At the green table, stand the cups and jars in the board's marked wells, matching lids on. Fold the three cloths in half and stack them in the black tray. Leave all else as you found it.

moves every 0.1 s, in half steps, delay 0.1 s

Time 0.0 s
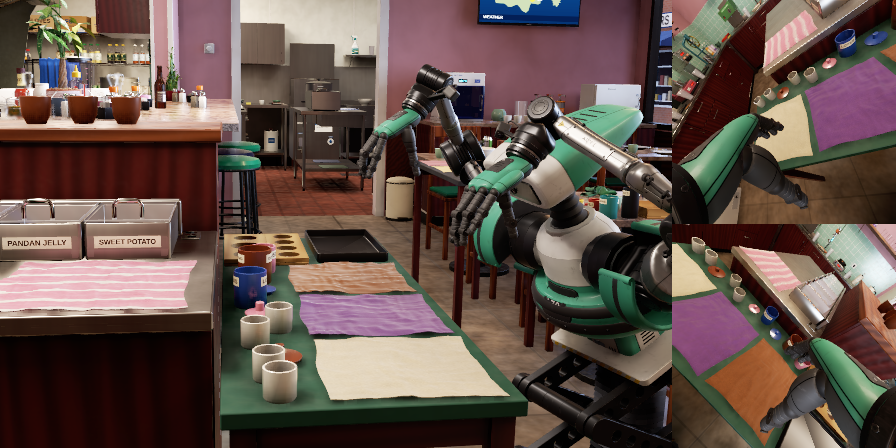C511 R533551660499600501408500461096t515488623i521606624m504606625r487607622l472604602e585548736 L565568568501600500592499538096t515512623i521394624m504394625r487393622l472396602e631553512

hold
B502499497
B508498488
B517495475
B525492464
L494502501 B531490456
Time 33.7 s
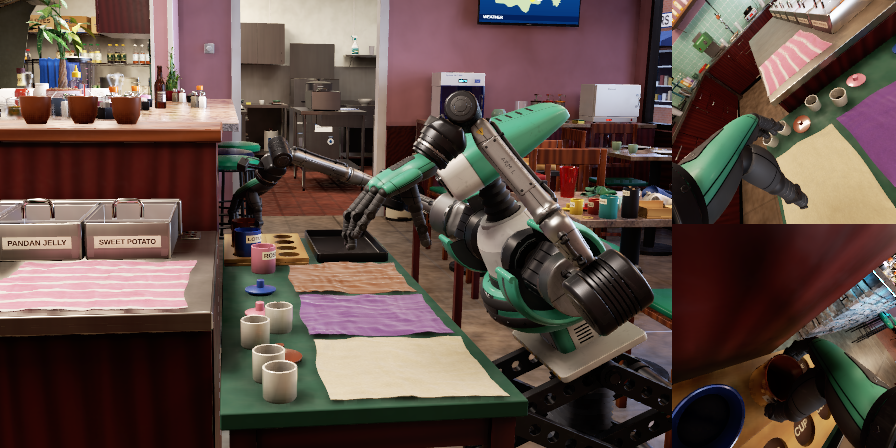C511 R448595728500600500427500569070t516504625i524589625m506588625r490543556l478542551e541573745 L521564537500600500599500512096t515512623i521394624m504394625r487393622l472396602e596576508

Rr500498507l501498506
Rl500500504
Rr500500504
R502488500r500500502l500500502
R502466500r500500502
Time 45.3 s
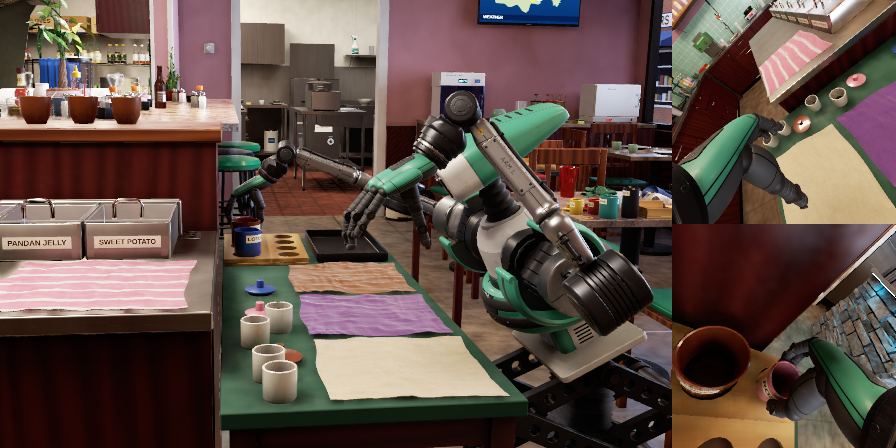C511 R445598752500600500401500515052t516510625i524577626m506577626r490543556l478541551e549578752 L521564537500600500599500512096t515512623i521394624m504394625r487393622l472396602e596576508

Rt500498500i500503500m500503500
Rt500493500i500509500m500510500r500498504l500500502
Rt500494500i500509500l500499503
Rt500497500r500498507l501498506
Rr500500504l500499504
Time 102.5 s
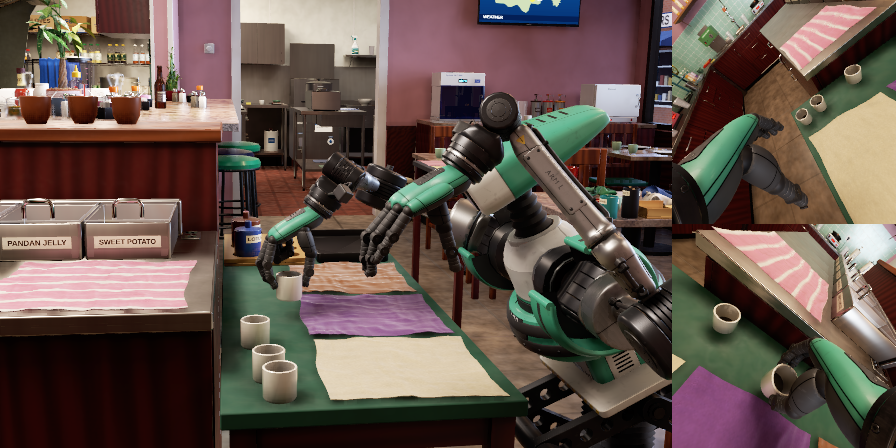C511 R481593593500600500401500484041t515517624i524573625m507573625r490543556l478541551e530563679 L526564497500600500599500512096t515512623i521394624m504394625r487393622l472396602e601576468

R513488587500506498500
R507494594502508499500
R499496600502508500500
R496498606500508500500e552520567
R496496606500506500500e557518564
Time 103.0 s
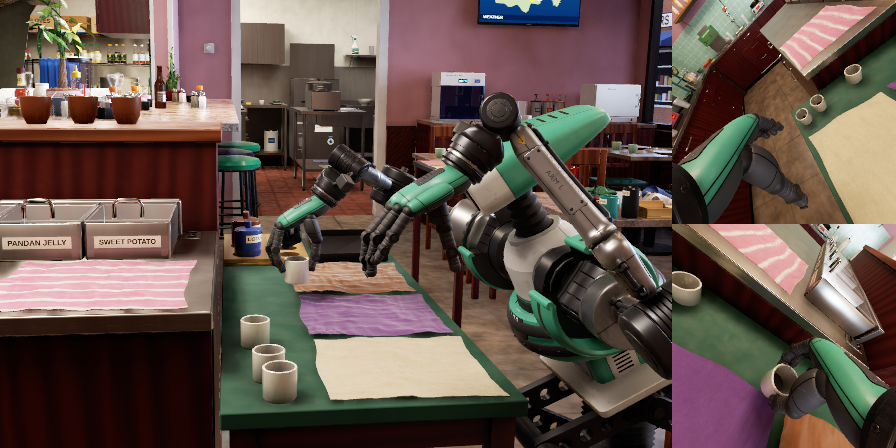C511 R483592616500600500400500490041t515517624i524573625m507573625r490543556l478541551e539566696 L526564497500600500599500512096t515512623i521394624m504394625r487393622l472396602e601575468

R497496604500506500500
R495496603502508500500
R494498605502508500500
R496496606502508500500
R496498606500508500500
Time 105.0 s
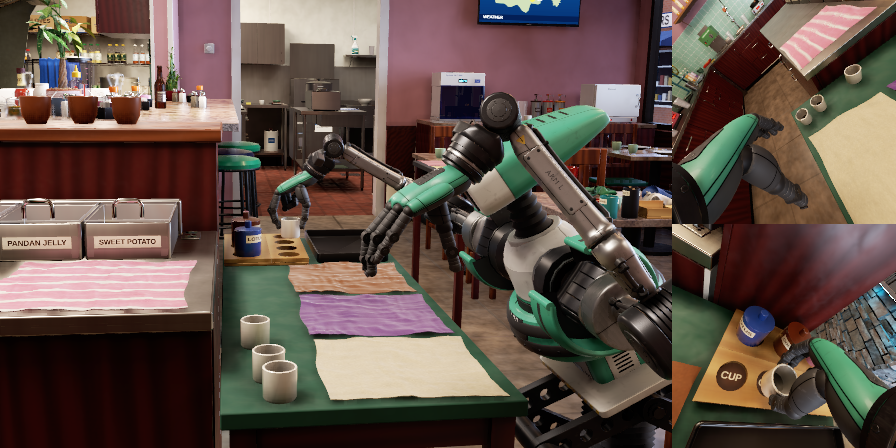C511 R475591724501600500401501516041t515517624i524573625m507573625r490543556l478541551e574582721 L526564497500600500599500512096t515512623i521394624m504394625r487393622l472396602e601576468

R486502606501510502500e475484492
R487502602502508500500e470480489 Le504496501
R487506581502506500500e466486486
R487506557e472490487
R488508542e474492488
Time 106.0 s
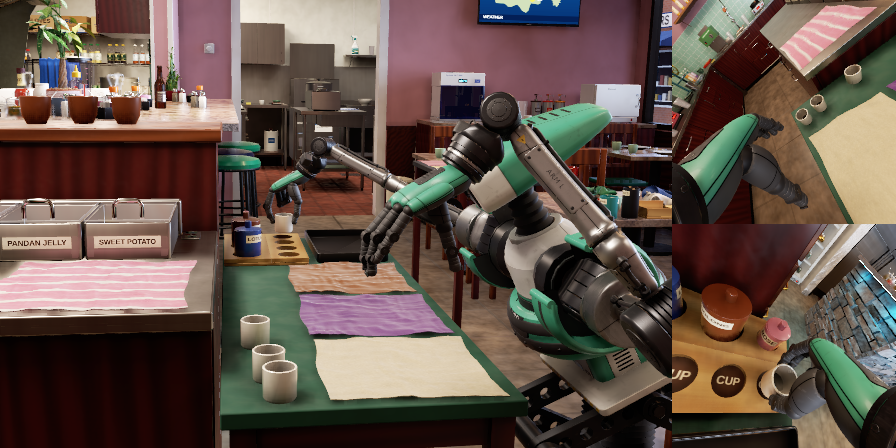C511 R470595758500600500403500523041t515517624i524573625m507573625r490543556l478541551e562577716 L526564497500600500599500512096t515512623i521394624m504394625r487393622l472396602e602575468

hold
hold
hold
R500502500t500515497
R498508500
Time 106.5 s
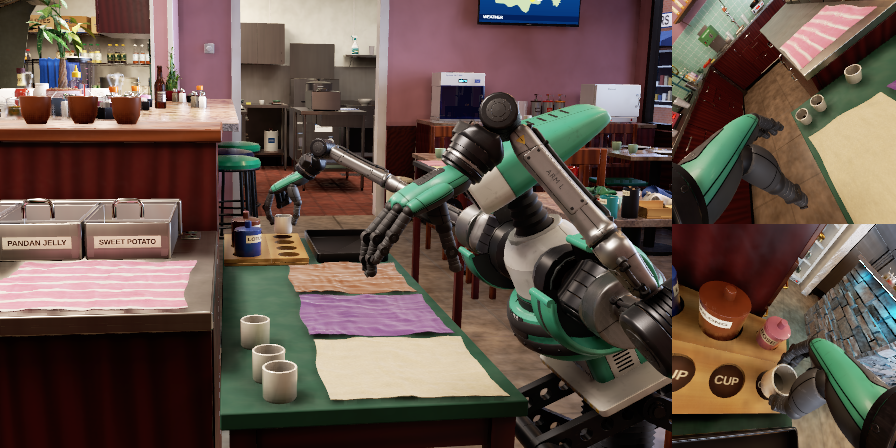C511 R470596758500600500403500523041t515517624i524573625m507573625r490543556l478541551e562577716 L526564497500600500599500512096t515512623i521394624m504394625r487393622l472396602e602575468

R498512500
R500512500
R500512500
R500510498
R500510498
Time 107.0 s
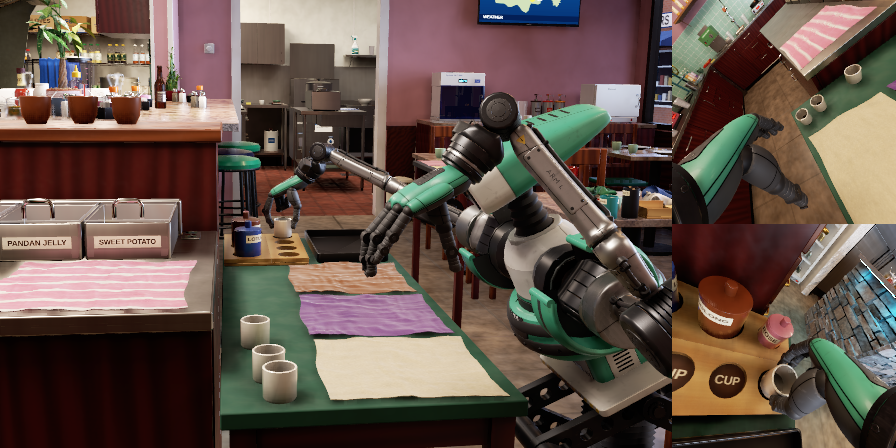C511 R469599758500600500403500523041t514517624i524573625m507573625r490543556l478541551e563578717 L526564497500600500599500512096t515512623i521394624m504394625r487393622l472396602e602575468

R500510500
R500510500
R502510500
hold
hold
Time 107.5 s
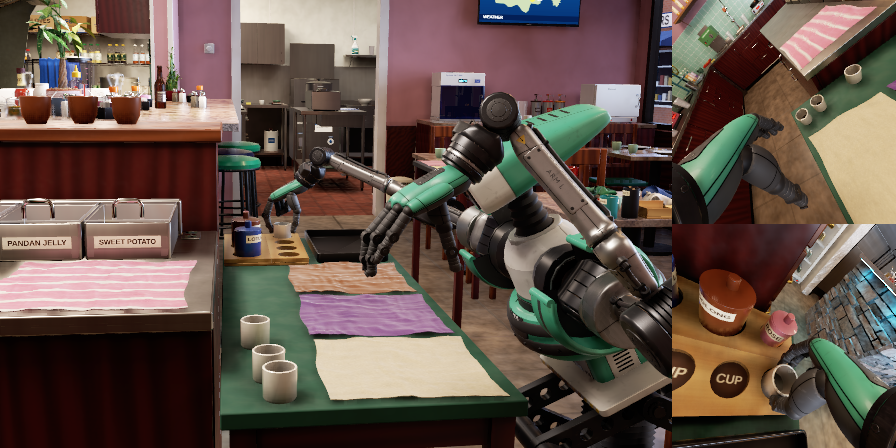C511 R469601758500600500403500523041t514518624i524573625m507574625r490543556l478541551e564579717 L526564497500600500599500512096t515512623i521394624m504394625r487393622l472396602e602575468

hold
R500500500t501511499i499494499m500495499
R500498500t500504500i500498500m500498500
Rt500499500i500501500m500501500
Rt500499500i500502500m500501500
Rt500498500i500502500m500502500
Rt500498500i500502500m500502500
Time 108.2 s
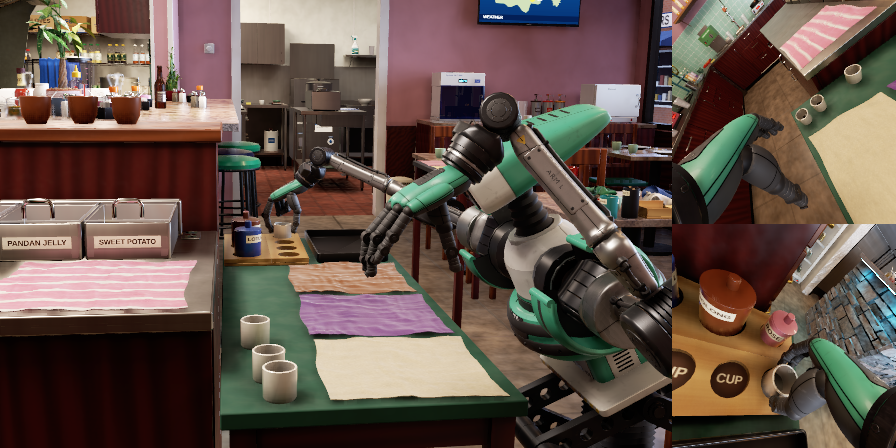C511 R469601758500600500403500523044t514516624i524575626m506575625r490543556l478541551e564579717 L526564497500600500599500512096t515512623i521394624m504394625r487393622l472396602e602575468

Rt500495500i500507500m500506500r500499501l500499501
Rt501493500i500509500m500508500r500499502
Rt501495500r500498506l501498505
Rr500499504l501499504
Rr501497505
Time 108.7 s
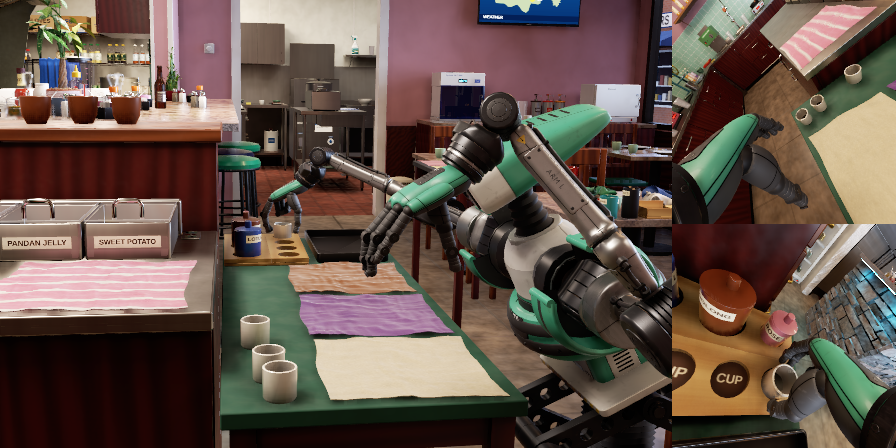C511 R469601758500600500403500523059t514509624i524584626m507583625r490541560l478540554e564579717 L526564497500600500599500512096t515512623i521394624m504394625r487393622l472396602e602575468

R502492500t500499500i500501500m500502500r501498503l501499503
R502478500r500499503
R502468500l501499503
R500466500r500500502
R500468498r500501502
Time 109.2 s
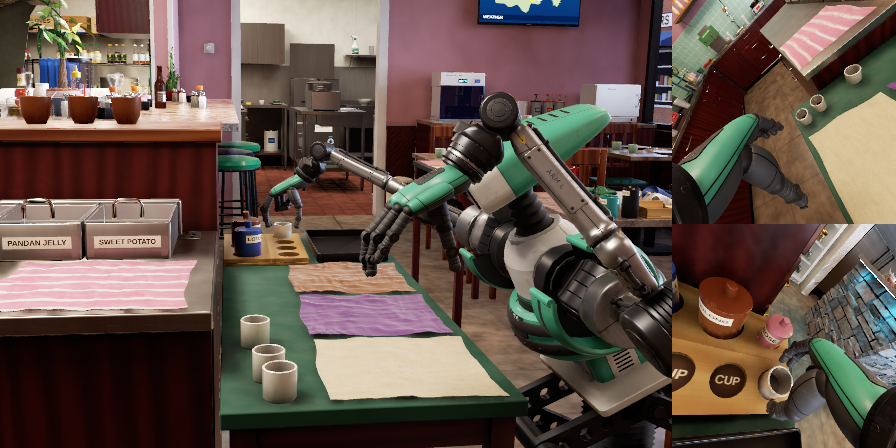C511 R469597758500600500403500523062t514508624i524585626m507585625r490539564l479538558e563578717 L526564497500600500599500512096t515512623i521394624m504394625r487393622l472396602e602575468

R502468500l500501501
R506470481
R512480449
R518488422
R520492412
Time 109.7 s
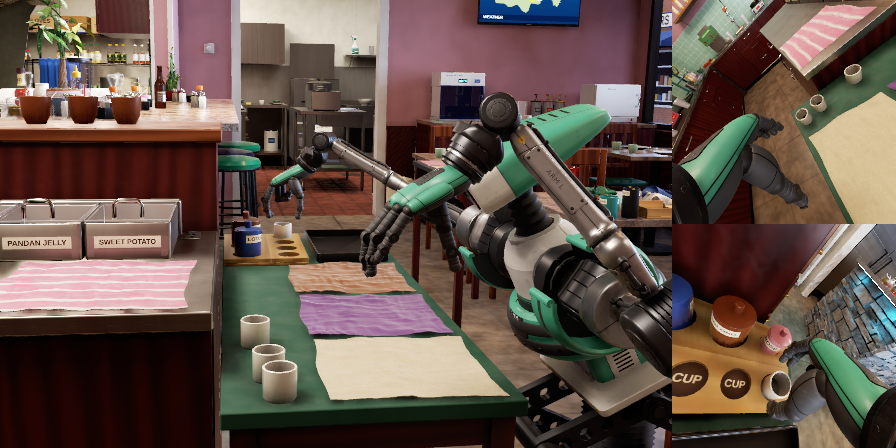C511 R471590751500600501403500523062t514508624i524585626m507586625r490540566l479539559e564577717 L526564497500600500599500512096t515512623i521394624m504394625r487393622l472396602e602575468

R519492410
R519492410
R516492403498496500500
R512496394498492500500
R506498386499490498500
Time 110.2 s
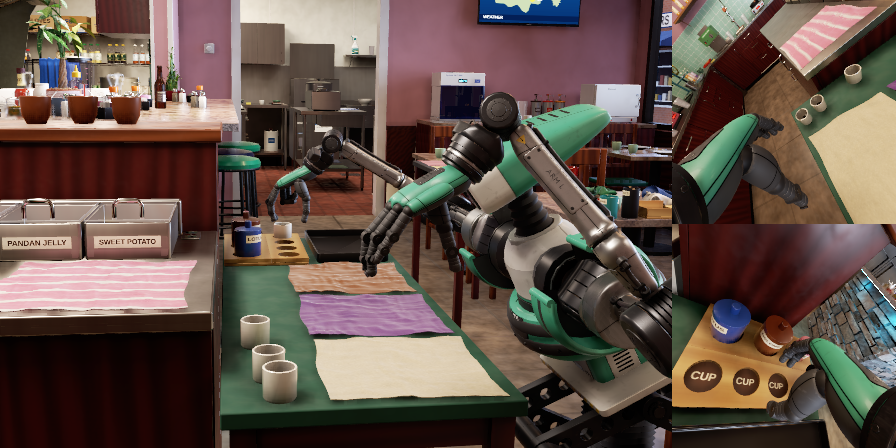C511 R475589728499600501402499522062t514508624i524585626m507586625r490540566l479539559e573581721 L526564497500600500599500512096t515512623i521394624m504394625r487393622l472396602e602575468

R504498384499490498500
R504498384498490500500
R504498384498490500500
R504500384498490500500
R504500386499490498500e478484491 Le500500502
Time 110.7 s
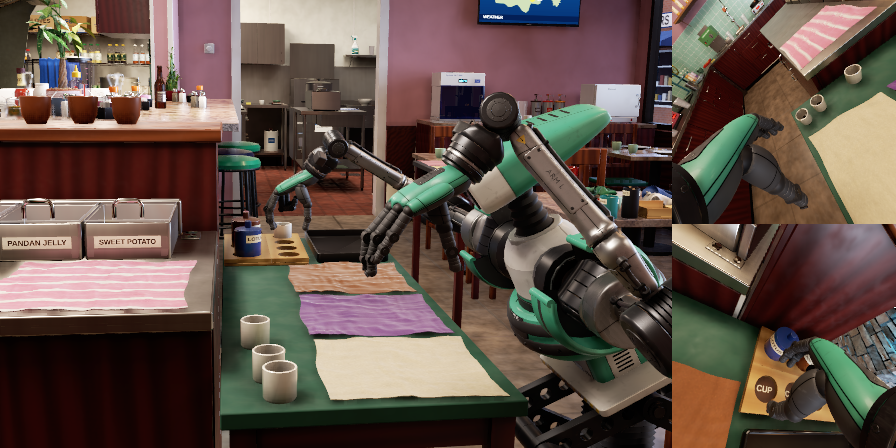C511 R476588699500600501401500514062t514508624i524585626m507586625r490540566l479539559e572581721 L526564497500600500599500512096t515512623i521394624m504394625r487393622l472396602e602575468

R506498386498490500500
R506496386498490500500
R506500384498490500500
R504498384498488500500e456478478 Le500500502
R504498386500488500500e455474473
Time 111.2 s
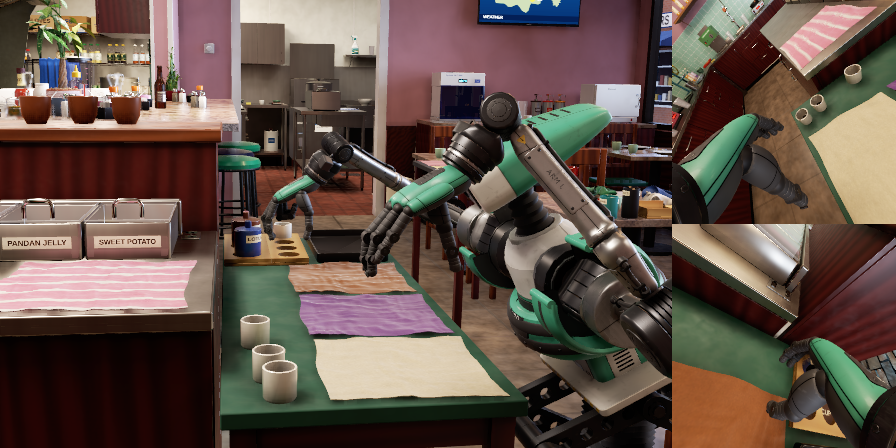C511 R478588670500600500400500505062t514508624i524585626m507586625r490540566l479539559e564577717 L526564497500600500599500512096t515512623i521394624m504394625r487393622l472396602e602575468

R506498386500490500500e452472468
R506498386500490500500
R506498384498490500500
R504498386498490500500
R506500386498490500500
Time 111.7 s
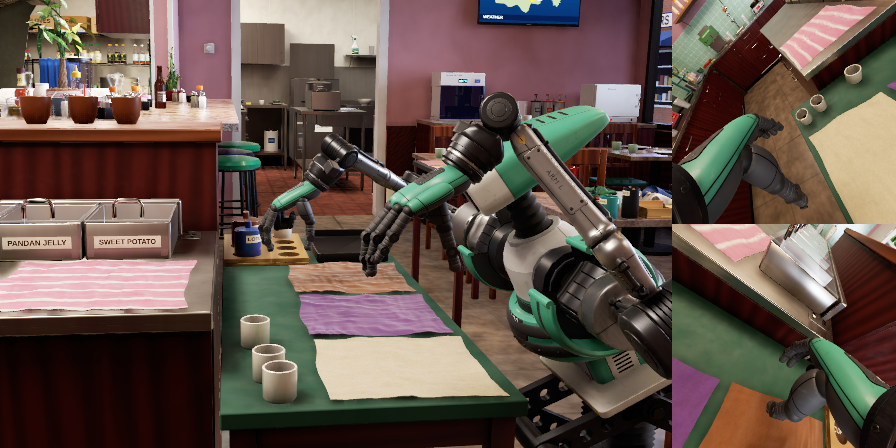C511 R479588641500600500400500496062t514508624i524585626m507586625r490540566l479539559e552571709 L526564497500600500599500512096t515512623i521394624m504394625r487393622l472396602e601575468

R506500386500490500500e448468441
R506498386500490500500
R506496386498490500500
R504500386498490500500
R498500391498490500500e459480427
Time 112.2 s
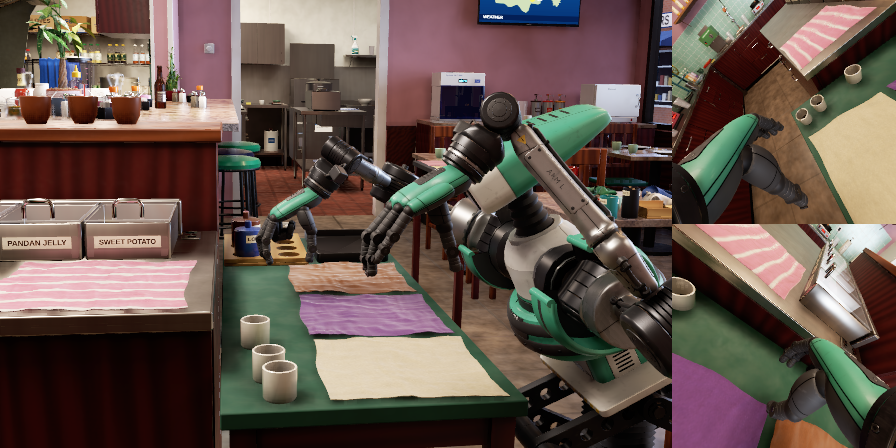C511 R480588612501600500401501487062t514508624i524585626m507586625r490540566l479539559e538564693 L526564497500600500599500512096t515512623i521394624m504394625r487393622l472396602e602575468

R490500401500492500500
R484502410500492502500
R481504414500492502500
R481504415498492501500
R481502414498492500500e484492428
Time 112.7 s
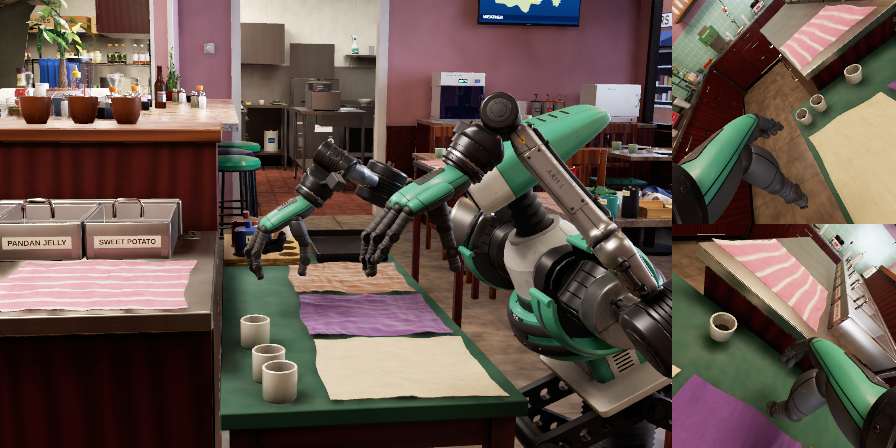C511 R477589588500600501402500480062t514508624i524585626m507586625r490540566l479539559e529561674 L526564497500600500599500512096t515512623i521394624m504394625r487393622l472396602e602575468

R481502414498492501500
R483502414500492502500
R481502415500492502500
R481502415500492500500
R484504427
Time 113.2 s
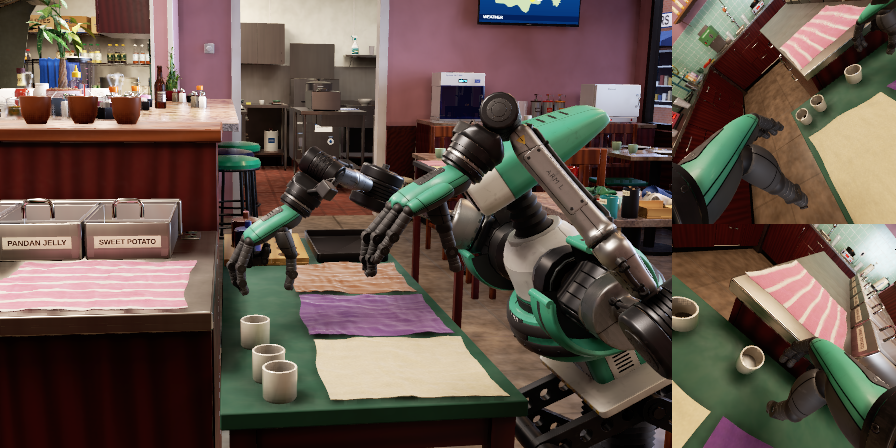C511 R472589566500600501404501473062t514508624i524585626m507586625r490540566l479539559e525560654 L526564497500600500599500512096t515512623i521394624m504394625r487393622l472396602e602575468

R489504448
R493504468
R494502474
R495504478500498502500
hold
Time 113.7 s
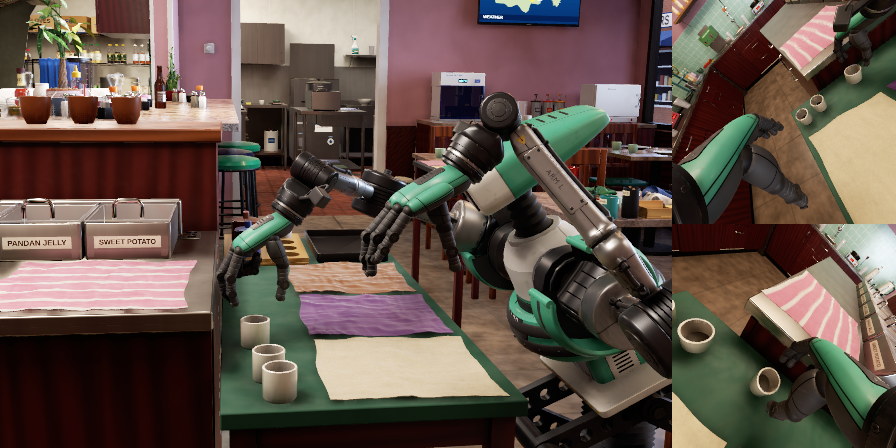C511 R469591554501600500404501472062t514508624i524585626m507586625r490540566l479539559e525561640 L526564497500600500599500512096t515512623i521394624m504394625r487393622l472396602e602575468

hold
hold
hold
hold
R500508498e501496502
R500518498
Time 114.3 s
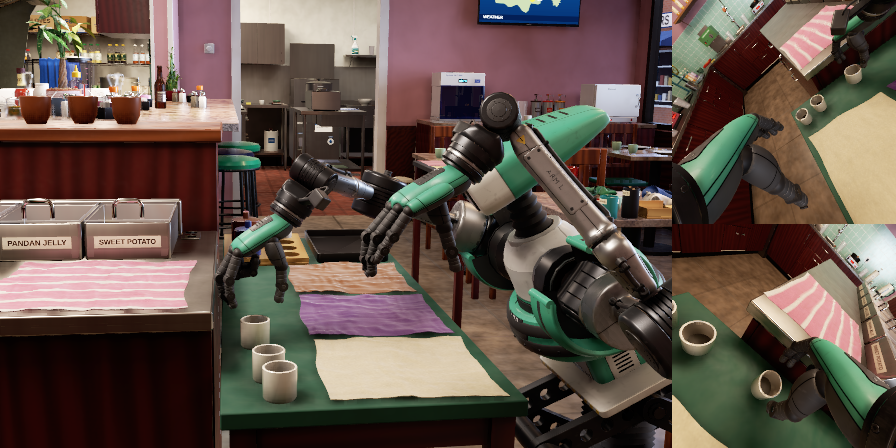C511 R469591554500600500404500471062t514508624i524585626m507586625r490540566l479539559e525562638 L526564497500600500599500512096t515512623i521394624m504394625r487393622l472396602e602575468

R500524498
R500524500
R500528500
R500532500
R500536500
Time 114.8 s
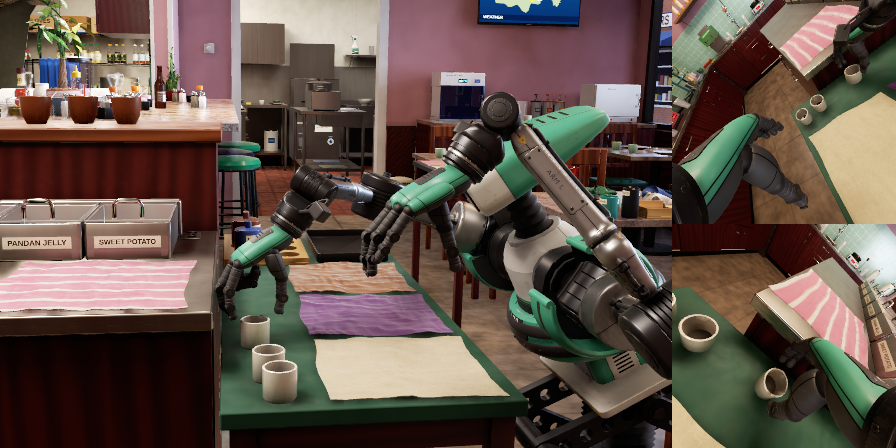C511 R469596553500600500404500471062t514508624i524585626m507585625r490540566l479539559e524563639 L526564497500600500599500512096t515512623i521394624m504394625r487393622l472396602e601575468

R500532500
R500520500
Rm499501500
hold
hold
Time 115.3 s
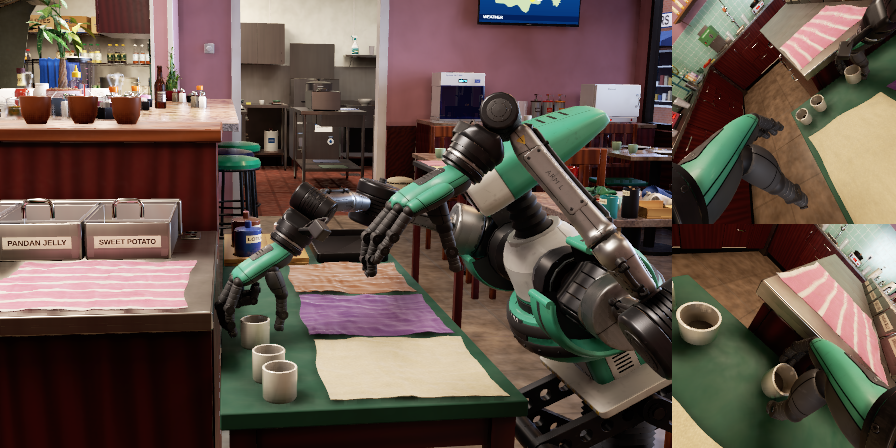C511 R469603553500600500404500471062t514508624i524585626m506585626r490540566l479539559e523566640 L526564497500600500599500512096t515512623i521394624m504394625r487393622l472396602e601575468

Rt501505500i499496500m500495500
hold
Rt500505500i500496500m500495500
Rt500505500i500495500m500495500
Ri500495500m500495500
Rt500504500i500495500m500495500
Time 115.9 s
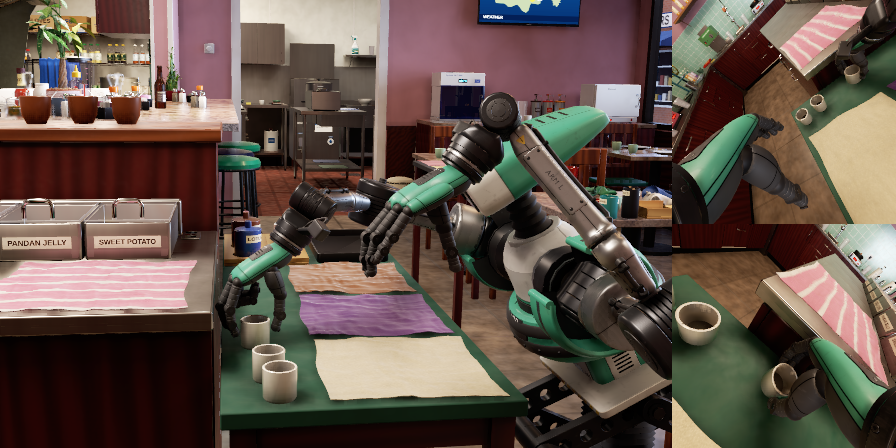C511 R469603553500600500404500471051t515514624i524580626m506579626r490540566l479539559e523566640 L526564497500600500599500512096t515512623i521394624m504394625r487393622l472396602e601575468

Rt500504500i500494500m500495500
Rt500504500i500494500m500494500
Rt500499500i500497500m500499500
Rt500505499i500498499m500498499
Rt501512498i500496499m500496498r500500497l500500498
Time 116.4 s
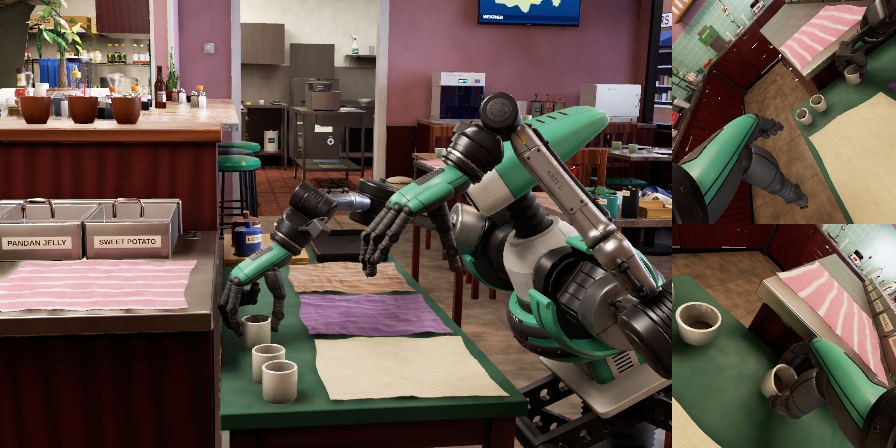C511 R469603553500600500404500471043t515516625i524574626m506574626r490540566l479539559e523566640 L526564497500600500599500512096t515512623i521394624m504394625r487393622l472396602e601575468

Rt501517498i499494499m500494498l501500497
Rt501515498r500500497
Rt501515498i499492499m500492498r500500497l501501497
Rr500500497
Rl500500498
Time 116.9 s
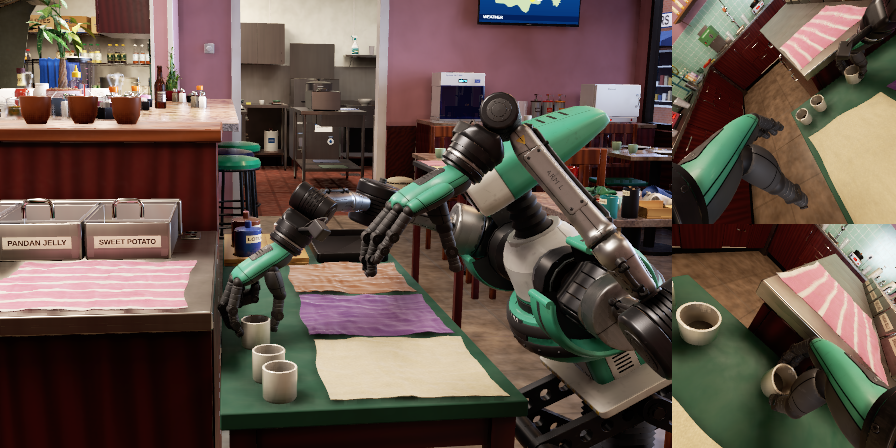C511 R469603553500600500404500471041t515518624i524574626m506574625r490540562l479540556e523566640 L526564497500600500599500512096t515512623i521394624m504394625r487393622l472396602e601575468

Rr500500497l500500498
R500496502
R502486500
R506472501r500501498l500501498
R508464500
R509464506
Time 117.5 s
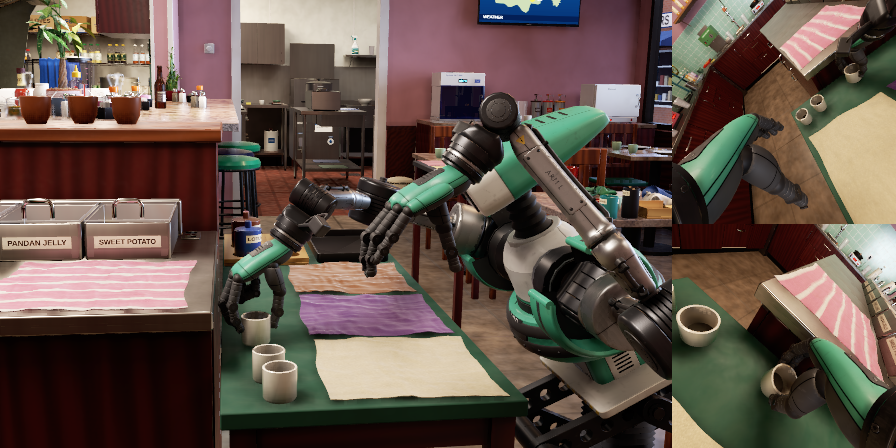C511 R469600553500600500404500471041t515518624i524574626m506573625r490540558l479540553e524565640 L526564497500600500599500512096t515512623i521394624m504394625r487393622l472396602e601575468

R517474535500504500500r499501499l500501499e504478538
R524482567500506500500
R529488587500508500500
R531488589500508500500m500493498r500501499
R531488587500508498500
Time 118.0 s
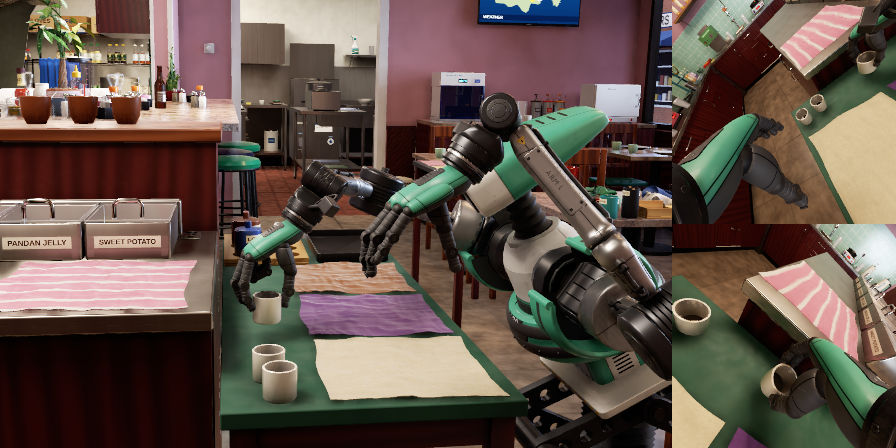C511 R474595564499600500403500474041t515518624i524574626m506573625r490542557l478542551e524561651 L526564497500600500599500512096t515512623i521394624m504394625r487393622l472396602e601576468

R531488587500508498500
R531488587500506498500e520494581
R529490589500506500500e525496580
R519490597502508500500e529502580
R506498606502510499500e532512583
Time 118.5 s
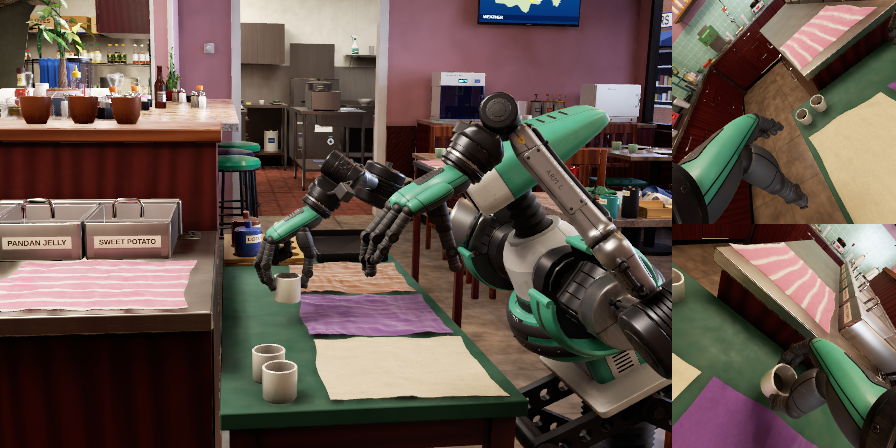C511 R481592586499600499402499480041t515518624i524574626m506573625r490542556l478542551e528560673 L526564497500600500599500512096t515512623i521394624m504394625r487393622l472396602e602575468

R497496610500508498500
R499496611500508498500
R501498611500508498500
R499498611502510500500e549522571
R497498610502510500500e555516566
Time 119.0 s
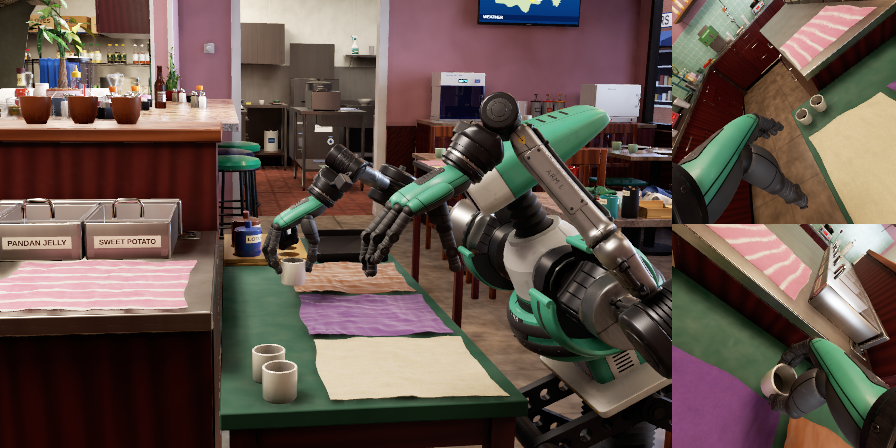C511 R482591613500600499401500488041t515518624i524574626m506573625r490542556l478542551e538565694 L526564497500600500599500512096t515512623i521394624m504394625r487393622l472396602e602575468

R497496610502508500500
R499496611500508500500
R499498611500510498500
R497498610500510498500
R498496608502508500500
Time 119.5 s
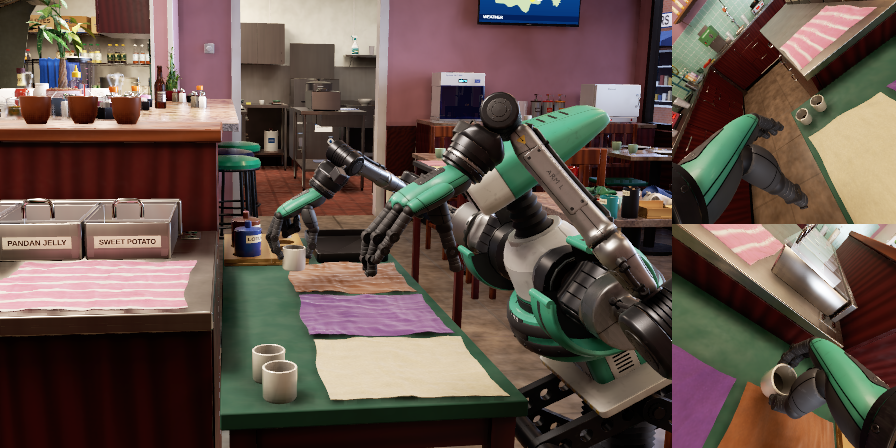C511 R481591641500600500400500496041t515518624i524574626m506573625r490542556l478542551e552572709 L526564497500600500599500512096t515512623i521394624m504394625r487393622l472396602e602575468

R500496609502508500500
R499498611500510500500
R499498611500510500500
R497498610500508500500
R497496610502508500500
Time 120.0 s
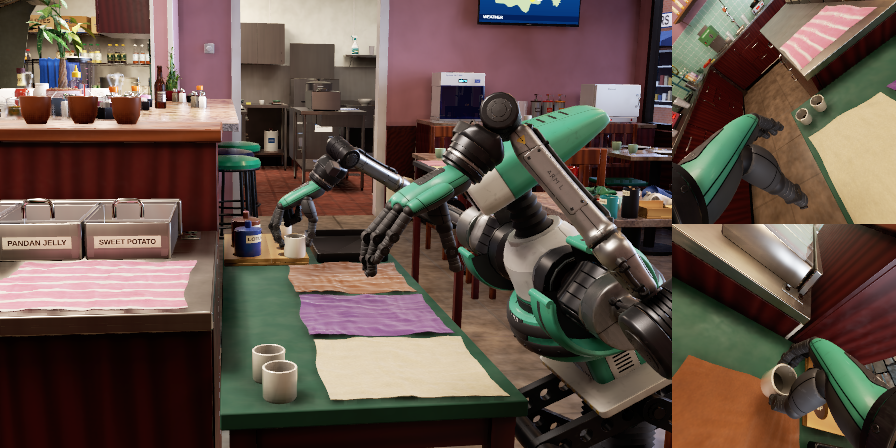C511 R481591669500600499400500504041t515518624i524574626m506573625r490542556l478542551e566578718 L526564497500600500599500512096t515512623i521394624m504394625r487393622l472396602e602575468

R497496610502510500500
R494500605502510500500
R491502603500510500500
R487502602500510500500
R487502602502510500500
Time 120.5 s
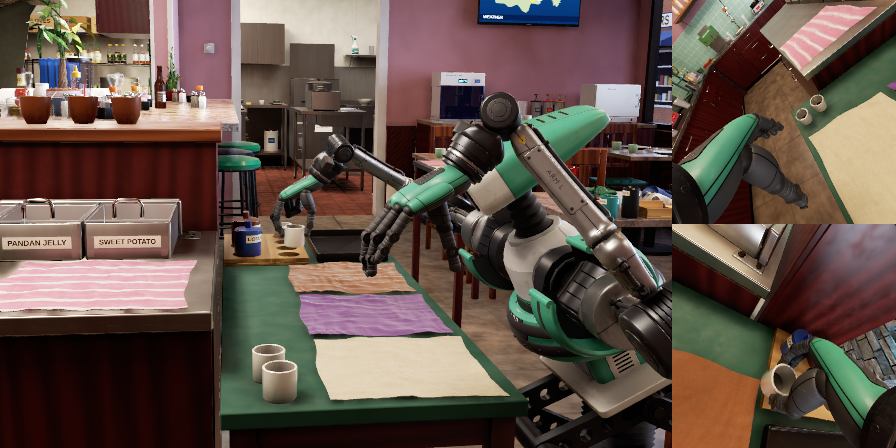C511 R479591696500600500401500512041t515518624i524574626m506573625r490542556l478542551e574582721 L526564497500600500599500512096t515512623i521394624m504394625r487393622l472396602e602575468

R487504602502510500500
R487504602501510502500
R487504602501510502500
R488502598502510500500
R488504577
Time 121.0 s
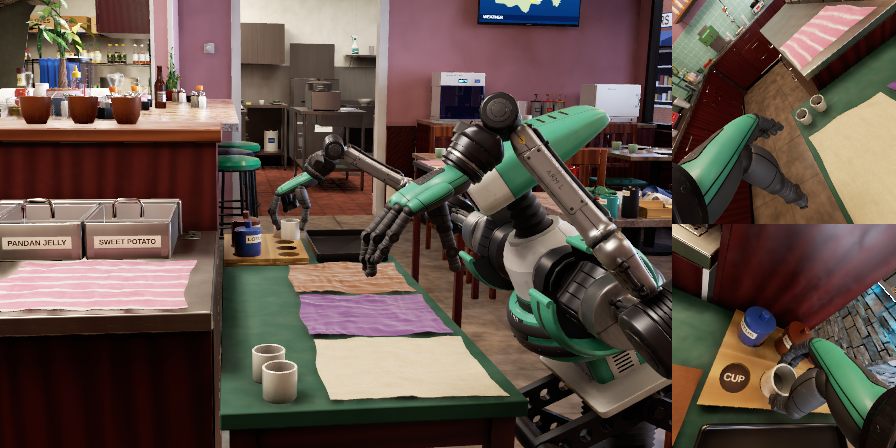C511 R476592722500600500402500520041t515518624i524574626m506573625r490542556l478542551e575583721 L526564497500600500599500512096t515512623i521394624m504394625r487393622l472396602e602575468

R487508555500504500500
R488508542e490494498
R489508539e493492496
R493510529e498494500 Le498504501
R496512518
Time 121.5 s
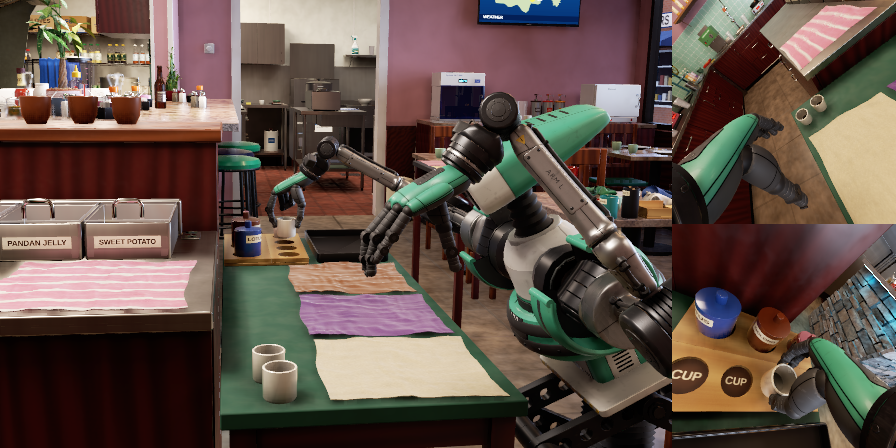C511 R473594737500600499403501523041t515518624i524574626m506573625r490542556l478542551e572581720 L526564497500600500599500512096t515512623i521394624m504394625r487393622l472396602e602575468

R496508507
hold
R502498500
hold
hold
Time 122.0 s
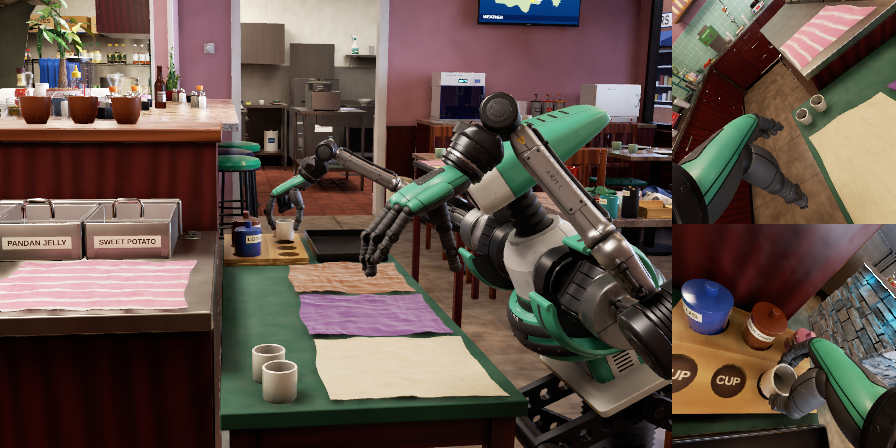C511 R472596740500600500403500523041t515518624i524574626m506573625r490542556l478542551e571581720 L526564497500600500599500512096t515512623i521394624m504394625r487393622l472396602e601576468

R500502500
R500506502
R500508502
R500508502
R500508502
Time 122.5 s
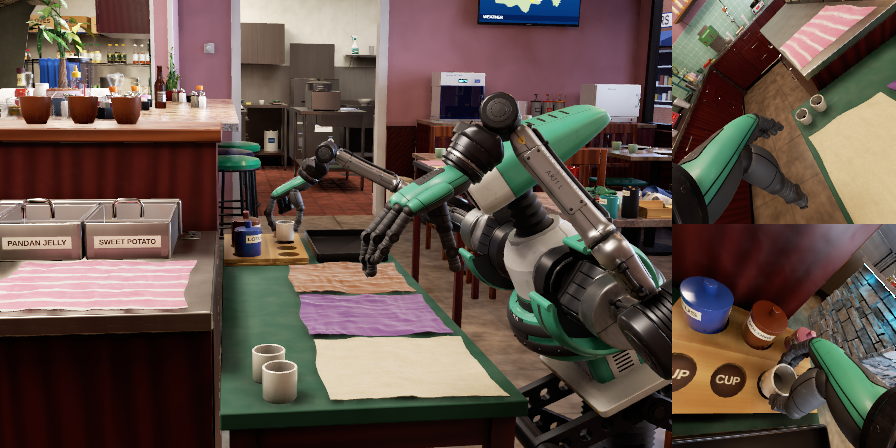C511 R472597740500600500403500523041t515518624i524574626m506573625r490542556l478542551e572581720 L526564497500600500599500512096t515512623i521394624m504394625r487393622l472396602e601576468

R500510500
R500512500
R500512500
R502510500
R502508499
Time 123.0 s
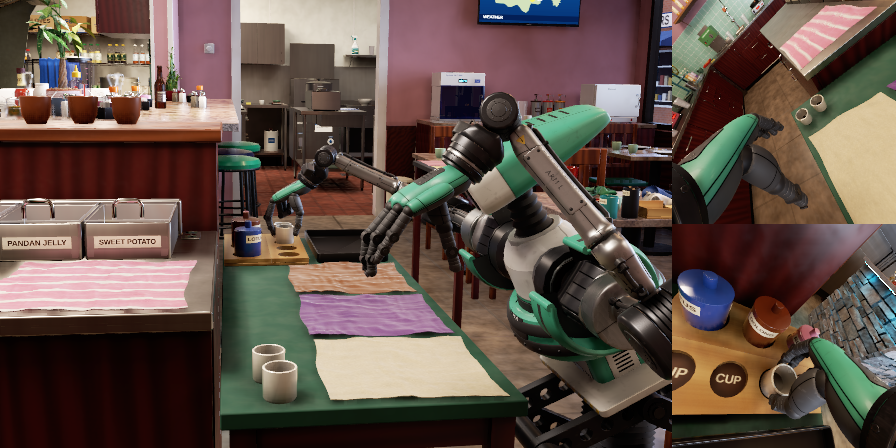C511 R471600740500600500403500523041t515518624i524574626m506573625r490542556l478542551e572582721 L526564497500600500599500512096t515512623i521394624m504394625r487393622l472396602e601576468

R500506498
R500502500
hold
hold
Rt501511498i499494499m500495499r500501500
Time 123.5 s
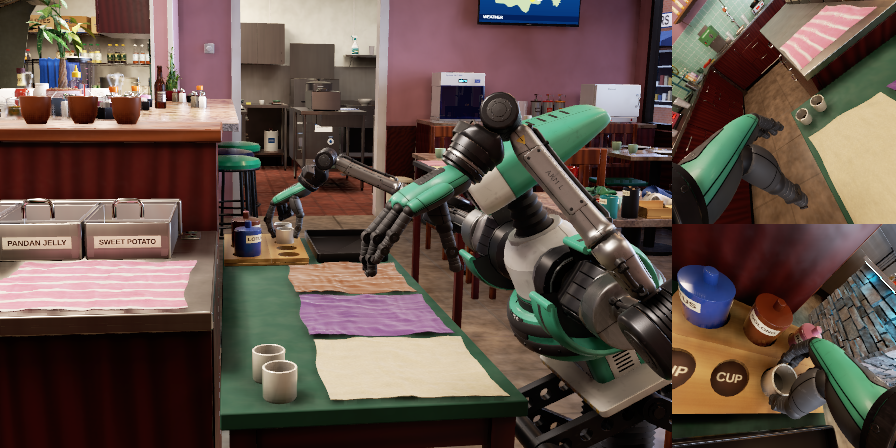C511 R472601740500600500403500523041t515518624i524574626m506573625r490542556l478542551e573582721 L526564497500600500599500512096t515512623i521394624m504394625r487393622l472396602e601576468

Rt500504500i500498500m500498500
R500498500t500499500i500501500m500501500r500499500
Rt500499500i500501500m500501500r500499500
Rt500498500i500502500m500502500
Rt500498500i500503500m500502500
Rt500495500i500506500m500506500r500500501l500499501
Rt500493500i500509500m500509500r500498503
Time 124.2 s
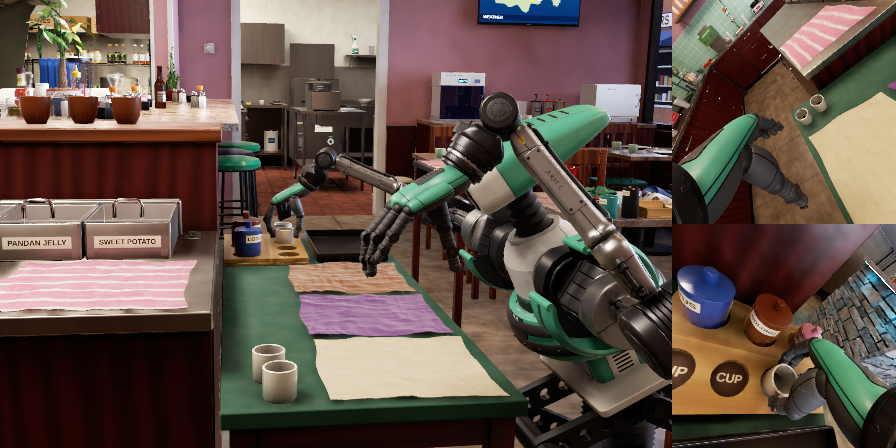C511 R472601740500600500403500523046t515515625i524576626m506576626r490542556l478542551e573582721 L526564497500600500599500512096t515512623i521394624m504394625r487393622l472396602e601576468

Rt500495500r500499506l501498505
Ri500504500l500499503
Rr500500503l501499505
Rr500500502l500499504
Rr500500502l501499504
